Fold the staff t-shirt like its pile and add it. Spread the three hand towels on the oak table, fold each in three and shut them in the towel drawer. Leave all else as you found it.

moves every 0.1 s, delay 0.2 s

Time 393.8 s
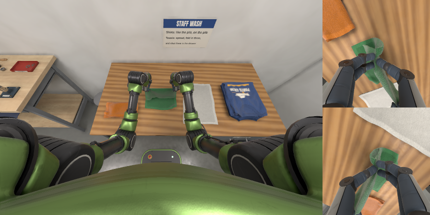C563 R522667378500599514548512413000t500493642i512508644m488509644e547648277 L472667377500599514546487588002t500509642i512490644m488490644e449649276 E500563

R500507511500501500500 L500506511
R500508513 L500508513500499500500
R500511514 L500511513
R500514512 L500514512
R500516503 L500516503
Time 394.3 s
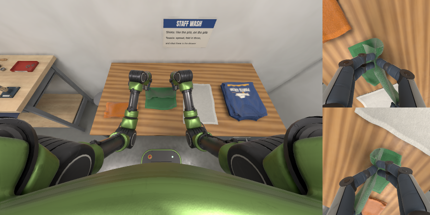C563 R522669382500599513547512413000t500493642i512508644m488509644e547647280 L472669381500599514545488589002t500509642i512490644m488490644e450647278 E500563

R500517493 L500518494
R500517485501501500500 L500517485
R500517481 L500517481501500500500
R500516480502500500500 L500516480
R500516480 L500516480502500500500
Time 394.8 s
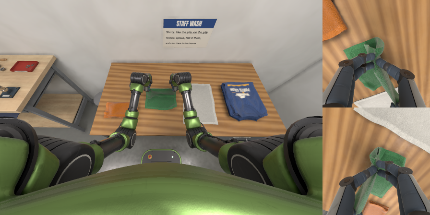C563 R522676383500599514547512412000t500493642i512508644m488509644e547648278 L472676382500599514544488589002t500509642i512490644m488490644e450648277 E500563

R500516480 L500516480
R500516480501500500500 L500516480
R500516480501500500500 L500515480501500500500
R500516480501499500500 L500516480501501500500
R500516480501499500500 L500516480
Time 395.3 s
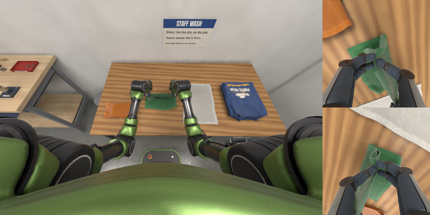C563 R522683375500599515547514413000t500493642i512508644m488509644e549651269 L472683375500599516544486588002t500509642i512490644m488490644e448651268 E500563

R500516480501499500500 L500516480501501500500
R500517481501499500500 L500517480501501500500
R500517481502499500500 L500517481
R501517481 L500517482502500500500
R501517482 L500517483
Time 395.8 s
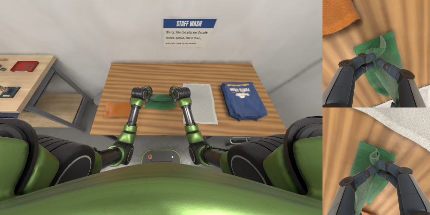C563 R522690368500599517548515413000t500493642i512508644m488509644e551653260 L472690367500599517546485588002t500509642i512490644m488490644e447653259 E500563

R500515484501500500500 L500516484
R500515486 L500515486
R500512488 L500513488
R500511490 L500511489
R500509492 L500508492
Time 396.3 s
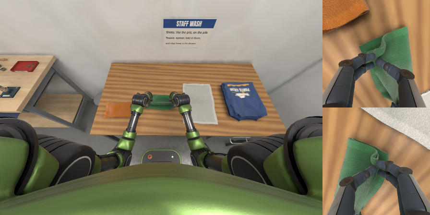C563 R522697361500598519548516414000t500493642i512508644m488509644e553654252 L472697361500598519546484587002t500509642i512490644m488490644e445654251 E500563

R500507494 L500507493
R500505495
R500502497
hold
hold
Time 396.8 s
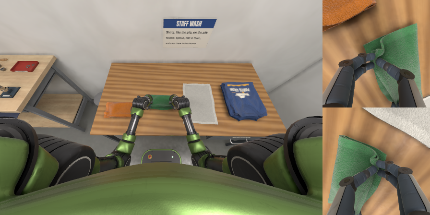C563 R522701358500598519548516414000t500493642i512508644m488509644e553654249 L472701357500598519546484588002t500509642i512490644m488490644e444654248 E500563

R500500498497500500500 L500501499497501500500
R500501497493500500500 L500501498493501500500
R500501497490500500500 L500502498490501500500
R500502497489499500500t500516491i500487494m500487494 L500501499489500500500
R500500498492499500500t500514493i500489495m500489495 L500501499492500500500
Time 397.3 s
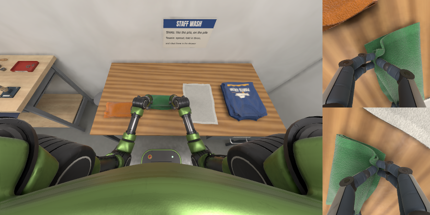C563 R522701358500599514548512413000t500493642i512508644m488509644e553654250 L472701357500599514546488588002t500509642i512490644m488490644e445654249 E500563

Rt500512494i500490496m500490496 Lt500485493i500512495m500512495
R501499497498500500500t500508497i500494498m500493498 Lt500488495i500510496m500509496
Rt500497501i500502501m500502501 Lt500490496i500508497m500508497
R501499497t500490503i500507502m500507502 L499499498t500494498i500505498m500505498
R502500497t500489503i500508502m500508502 L499499498t500504502i500497501m500497501
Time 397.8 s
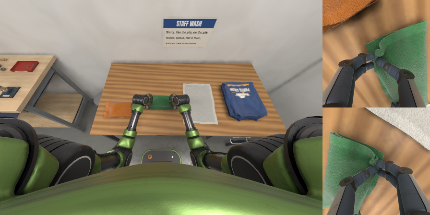C563 R523702356500600505549505413000t500493643i512509645m488509645e552654254 L472702356500600505546495588002t500509642i512490645m488490645e446654253 E500563

R502500496t500488502i500510501m500510501 L498499497t500511503i500492502m500492502
R502500496t500495501i500505501m500505501 L498499497t500511503i500492502m500492502
R502499495t500494500i500506500m500506500 L498499496t500513502i500491501m500491501
R502499495 L498500495t500505500i500496500m500495500
R502499495t500495500i500506500m500506500 L498500495t500506500i500494500m500494500
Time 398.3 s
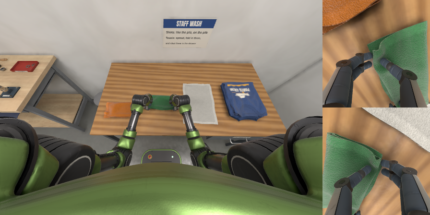C563 R523702355500600505549504413022t500480646i512519647m488519647e552654253 L471702356500600506546495588019t500519645i512482647m488483647e445654253 E500563

R502499495m500504500 L498500495
R503499492 L497499492
R505498489t500499500 L495498489t500501500
R508496484 L492495484m500499500
R509493481 L491492481
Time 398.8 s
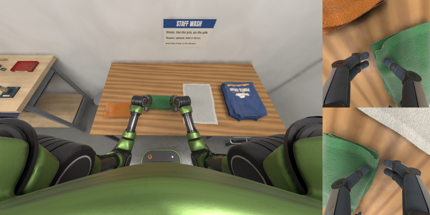C563 R524702353500600505549504413033t500475646i512525647m488525647e553654251 L471702354500600505546495588033t500526646i512476647m488476647e445654251 E500563

R509487481 L491487481
R507482484 L493482483
R505478488 L495478488
R503476492 L497476492
R501477495 L499478496
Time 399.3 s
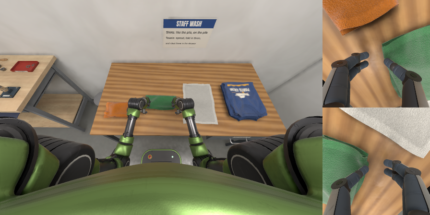C563 R528697347500600505549505413034t500474646i512525647m488525647e554654245 L467697347500600506546495588034t500526646i512475647m488475647e444654245 E500563

R500481497 L500481497
R500487498 L500487498
R500493499 L500493499
hold
hold
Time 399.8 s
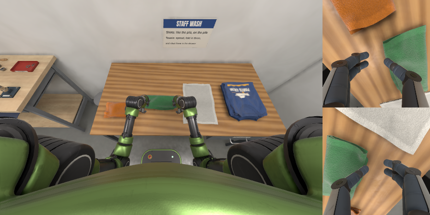C563 R528690345500600505549505413034t500474646i512525647m488525647e555654244 L467690346500600506546495588034t500526646i512475647m488475647e443654244 E500563

hold
hold
B497496500
B493488500
L501499498500500500500 B487478500
B482469500
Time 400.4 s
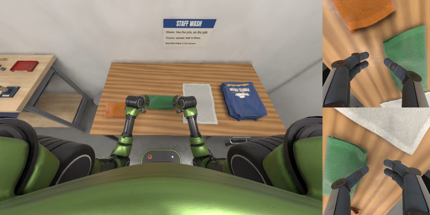C563 R529689345500600505549504413034t500474646i512525647m488525647e555654244 L467690345500600505546495588034t500526646i512475647m488475647e444654244 E500563

B478462500
B474456501
B471450501
B468446501
B467443500
